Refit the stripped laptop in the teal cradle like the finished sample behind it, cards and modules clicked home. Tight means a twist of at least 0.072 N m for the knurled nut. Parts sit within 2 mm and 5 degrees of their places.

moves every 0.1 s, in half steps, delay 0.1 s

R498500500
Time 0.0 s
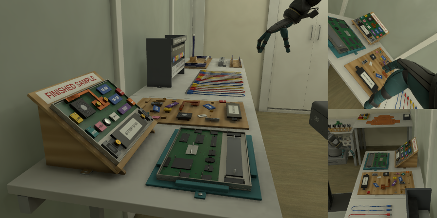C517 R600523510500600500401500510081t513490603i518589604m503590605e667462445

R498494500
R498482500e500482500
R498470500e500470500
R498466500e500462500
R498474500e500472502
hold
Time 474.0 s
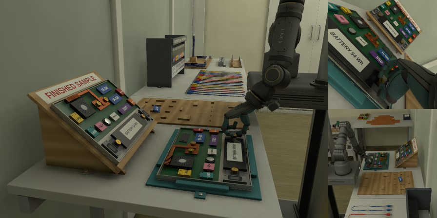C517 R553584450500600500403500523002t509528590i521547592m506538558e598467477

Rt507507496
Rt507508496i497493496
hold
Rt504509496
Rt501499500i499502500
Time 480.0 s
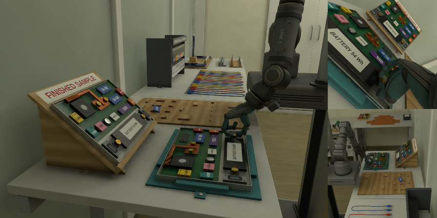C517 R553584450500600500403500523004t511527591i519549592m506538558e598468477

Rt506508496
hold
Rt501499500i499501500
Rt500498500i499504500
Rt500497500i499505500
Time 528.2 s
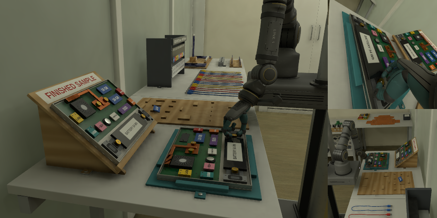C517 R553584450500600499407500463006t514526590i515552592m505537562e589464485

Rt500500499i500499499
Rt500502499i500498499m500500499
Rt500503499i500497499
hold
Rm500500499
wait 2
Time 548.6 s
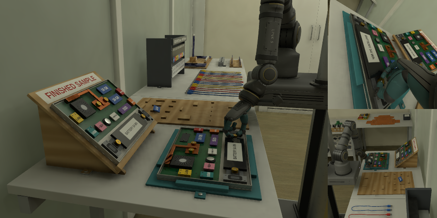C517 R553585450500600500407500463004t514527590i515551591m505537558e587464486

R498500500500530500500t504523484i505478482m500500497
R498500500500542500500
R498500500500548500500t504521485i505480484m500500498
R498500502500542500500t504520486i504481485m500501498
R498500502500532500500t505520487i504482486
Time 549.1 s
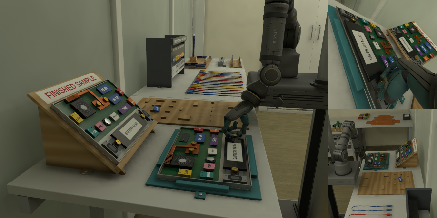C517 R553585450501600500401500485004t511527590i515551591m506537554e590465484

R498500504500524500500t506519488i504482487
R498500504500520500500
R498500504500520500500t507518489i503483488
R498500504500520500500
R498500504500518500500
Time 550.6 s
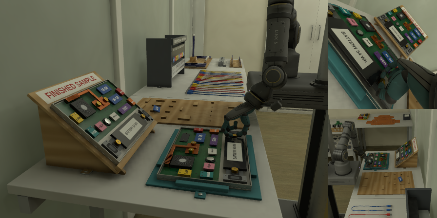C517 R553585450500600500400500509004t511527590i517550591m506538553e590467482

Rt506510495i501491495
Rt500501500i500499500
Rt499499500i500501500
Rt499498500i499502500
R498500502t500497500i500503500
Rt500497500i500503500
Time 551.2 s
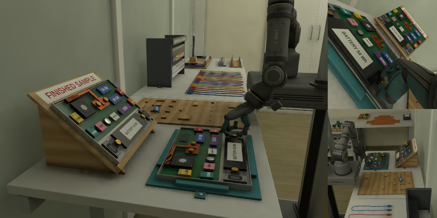C517 R553585450500600500400500509007t510525590i516552591m506538553e590467482

Rt500493500i499508500m500499503
Rt501490500i498510500m500499506
Rt502492500m500499506
Rt502496500i498505500m500500505
Rt502499500m500500503
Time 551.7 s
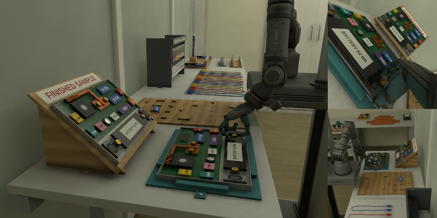C517 R553585450500600500400500509022t512515590i514563592m506536560e589467482

Rm500500502
hold
Rm500500501
R500494502
R500486502
R500472502
R498456502
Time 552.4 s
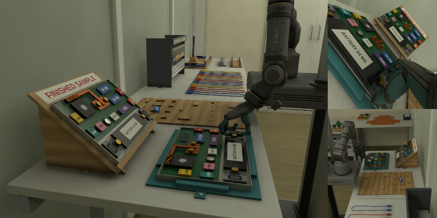C517 R553583450500600500400500509022t513515590i514564592m505536562e590466483

R498448502
R498450502
R500462502
R500476502
hold
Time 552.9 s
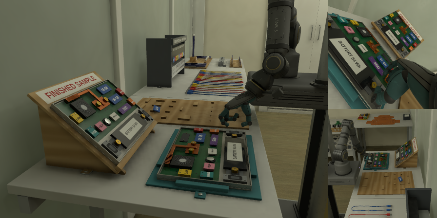C517 R553575450500600500400500509022t513515590i514564592m505536562e592460488

hold
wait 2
R493498511
R484498522
R468498542498498502500
R453496564498498504500
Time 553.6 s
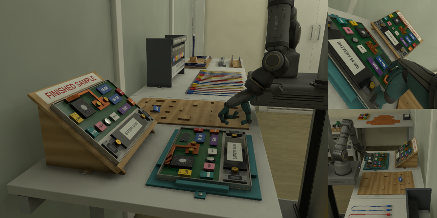C517 R552575451500600500400500509022t513515590i514564592m505536562e592459489

R429494590501498508500
R414494612501498508500
R400494632501498510500
R395494642501498510500
R392494649501496510500
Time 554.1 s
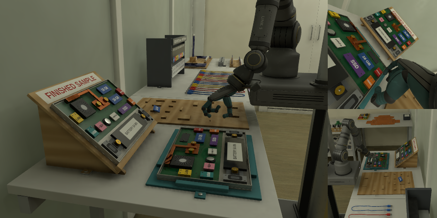C517 R537574469495600500400495507022t513515590i514564592m505536562e588457496

R392494651501496510500e440498579
R390494651501496510500e431504600
R390492649501496512500e429508622
R388492649499496512500e434516636
R388490649499496512500e445522645
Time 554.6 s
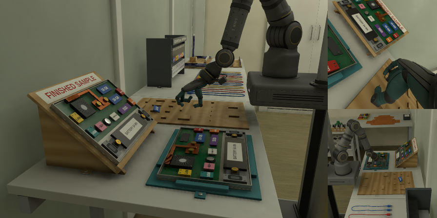C517 R517573497489599500401489505022t513515590i514564592m505536562e576458514

R390492649499498512500e458530651
R395492642499498512500e472542664
R406492629499498512500e485548661
R420492611499498510500e498550643
R439492585e504542608
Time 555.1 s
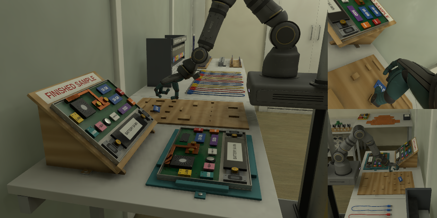C517 R497572523482598500402482502022t513515590i514564592m505536562e570465543

R458494559499500506500e506532574
R476496535e505520542
Re504510522
hold
hold
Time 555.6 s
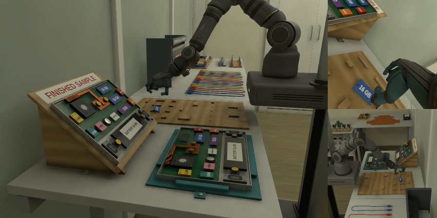C517 R490571532479598499402479502022t513515590i514564592m505536562e571469552

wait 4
R502500500
hold
hold
hold
R500506500
R500514502502500500500
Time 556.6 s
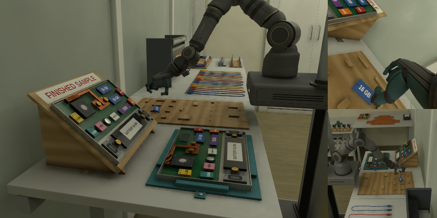C517 R490571532479598499402479502022t513515590i514564592m505536562e571469552

R502530502e488528521
R502544504e486544534
R503556506e485558546
R502560504e485566548
R500556504502502500500e489566547
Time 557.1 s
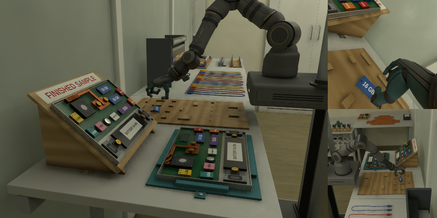C517 R490578533479598500402479502022t513515590i514564592m505536562e568477558

R498550502e493564543
R498540502e496554535
R496530502500500500500e497542525
R498518500e500528518
Re499516508
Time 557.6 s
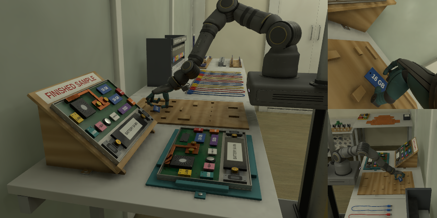C517 R490586533479598501402479502022t513515590i514564592m505536562e567487564

hold
hold
hold
Rt501504500i501495500
hold
Ri500495500
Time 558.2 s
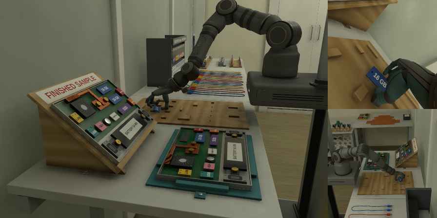C517 R490587533479598501402479502019t514517590i514561592m505536562e567488565

Rt500503500i500495500
Ri500495500
Rt500502500i500499500
Rt501503501i500501500
hold
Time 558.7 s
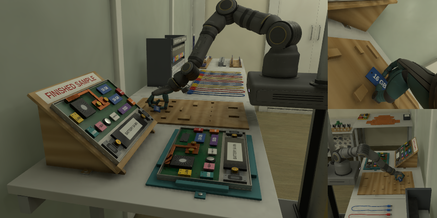C517 R490587533479598501402479502013t514521590i514557592m505536562e567487565

Rt501504500
hold
Rt500504500
hold
hold
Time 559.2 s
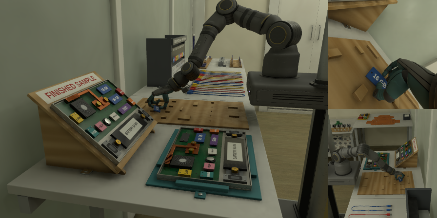C517 R490587533479598501402479502009t514526590i514558592m505536562e567487565

hold
Rt500502500
Rt500498500i500498499
Rt501501499i501494498m500500499
Rt501505497i502491496m500500497
Rt501507497i502491496
Rt501506498i501493497m500500497
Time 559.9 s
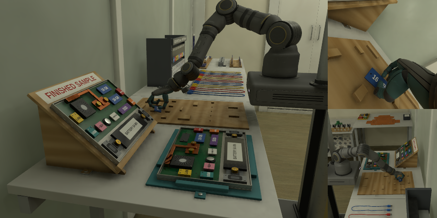C517 R490587533479598501402479502000t515530588i516550589m506536560e567487565

Rt500504499i500496499m500500497
Rt500503500i500497501
Rt499495503i499503504m500500505
Rt499499504i499499504
Rt499501503i500498502
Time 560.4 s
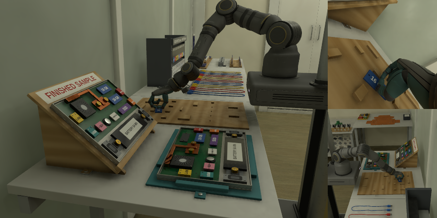C517 R490587533479598501402479502000t515532589i515548591m506536561e567488565

Rt500498501i500500501
R500494500t500491501i499509500
R500484500t499485500i498515499
R500466500t499485500i498515499
R500448502
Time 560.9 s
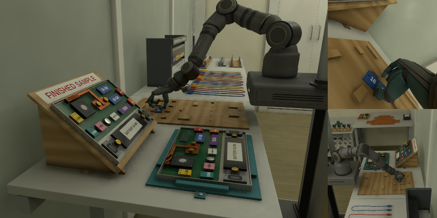C517 R490586533479598501402479502016t514520591i514560591m506536563e568486564

R500434502
R500428502
R500434502
R500446502
R498464500
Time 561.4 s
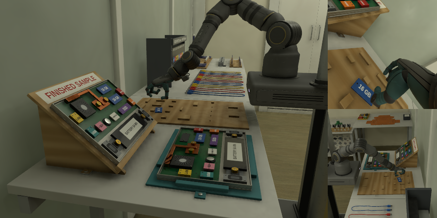C517 R490573533479598501402479502023t514515591i513564591m506536563e572476562

hold
hold
R500498500
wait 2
R502508502498504496500t500499500
R502516502497508492500
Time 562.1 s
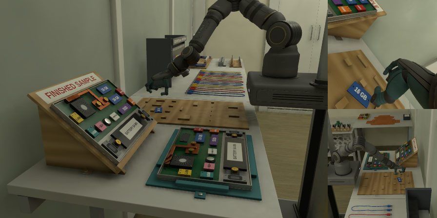C517 R490571533479598501402479503023t514515591i513564591m506536563e573474561

R504534502496514486500e475502473
R506550499498520480500e465506460
R506560499497524474500
R508564499497524472500
R506560501497522476500
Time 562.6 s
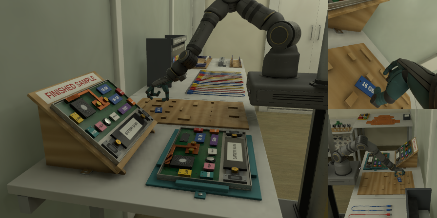C517 R491580533492600500401492515023t514514591i513564591m506536563e567476554

R506554501498516484500
R504542502499510490500
R502532500
R500518500
hold
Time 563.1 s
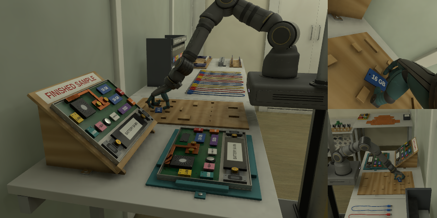C517 R492589533500600500402500522023t514514591i513564591m506536563e562480552

hold
hold
Rt500503500i500498501
Rt500505500i500495501
hold
Ri500495500
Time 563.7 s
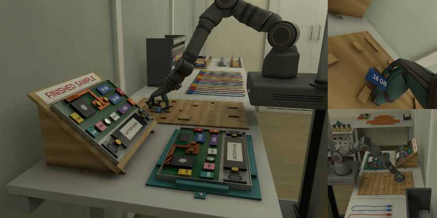C517 R492589533500600500402500522018t514518591i514560592m506536563e562480552

Ri501495500
Rt500496500i501495500
Rt500501499i500497499m500500499
Rt500504499m500500498
Rt500507499i500497499m500500497
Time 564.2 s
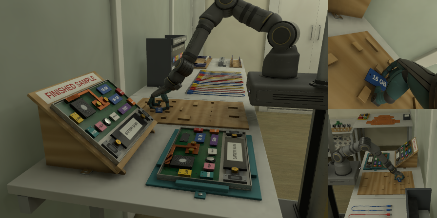C517 R492589533500600500402500522017t514518591i514557592m506536562e562480552

hold
Ri501494498m500500497
hold
Rt500506498i501493497m500500497
hold
Rt501507498i502492497m500500498
R500498500
R500494502500500498500t501509497i502490496m500501498
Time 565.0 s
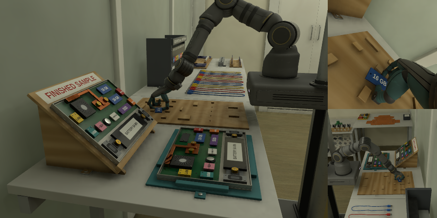C517 R492589533500600500402500522016t514519591i514558592m506536556e562480552

R500484500502500496500
R500470498503500492500t500510497i501489496m500501498
R501454488503500488500
R506448467504502485500
R514448440504504483500
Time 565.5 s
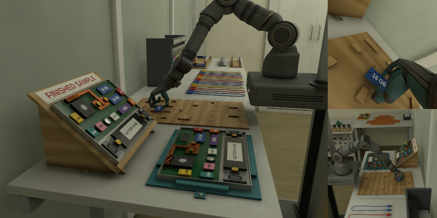C517 R493584533504600501403504522016t515519591i514557592m506538554e563475546

R524460407504508481500
R533472378504510481500
R542484351502512482500
R548490334502512486500
R553492323501512490500
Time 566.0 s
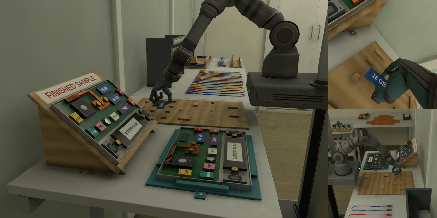C517 R498578513515599503405514528016t515519592i514557592m506538554e562471534

R555492321500514496500e483516417
R557492319498514502500
R557494323497514506500
R554492329495512513500
R551494341492512517500
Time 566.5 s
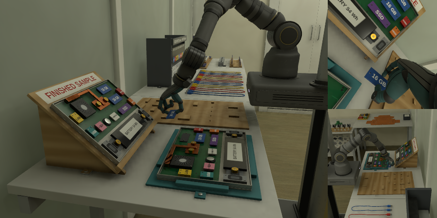C517 R508577478516599501408515536016t515519592i514557592m506538554e559474517

R544498368492510521500
R537506397492508521500
R525520431492504521500e502524449
R516532458492502519500
R508536481494502515500
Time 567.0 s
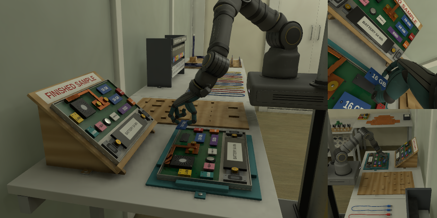C517 R514578456504600496409505541016t515519592i514557592m506538554e560479504

R505532493495500511500
hold
hold
R500504502
hold
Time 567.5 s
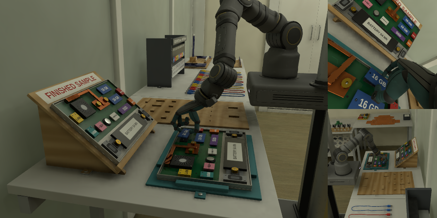C517 R515583454498600493409501541016t515519592i514557592m506538554e560481502

hold
hold
hold
Rt499511495m500500499
R498498502500502500500
R498498504
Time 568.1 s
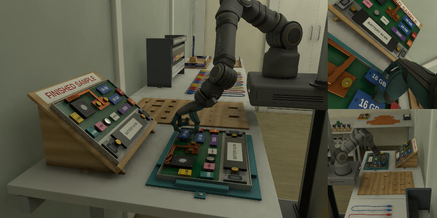C517 R515583454498600493409501541015t514519591i514557593m506538553e560481501

hold
hold
R500500502500494502500
R500502502498482502500
R500502502496478502500
hold
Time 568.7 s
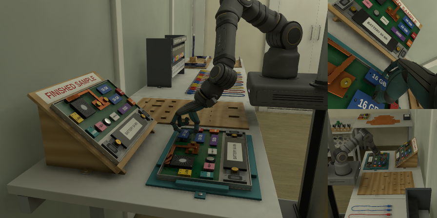C517 R515583454497600493407500537015t514520591i514557593m506538553e560480502

R500502504
R500504502
R500508502
R500508502
R500508502
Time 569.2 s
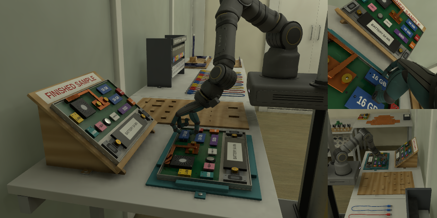C517 R515584454497600492405500532015t514520591i514557593m506538553e560480503

R500508502
R500508502
hold
hold
R500498502
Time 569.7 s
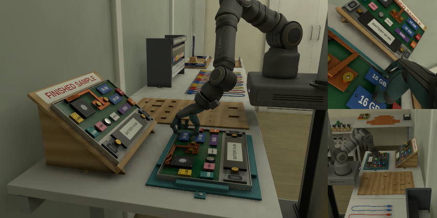C517 R515585454497600492405500532015t514520591i514557593m506538553e560481502

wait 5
Rt500506498i501492497
Rt500501499i500498499
R498500502t500499500i500501500
Rt500498500i500502500
Rt500497500i500503500
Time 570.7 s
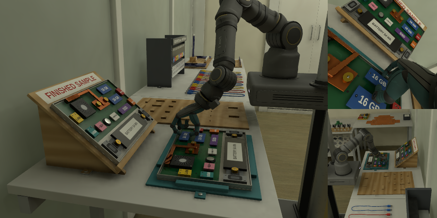C517 R515585454497600492405500532017t514519591i514558593m506538553e560481502

hold
Rt500500499i500502500m500499504
Ri500501499m500500505
R500496502502500500500t500501500m500500505
R500492502506500499500t500501500i500500499m500500505
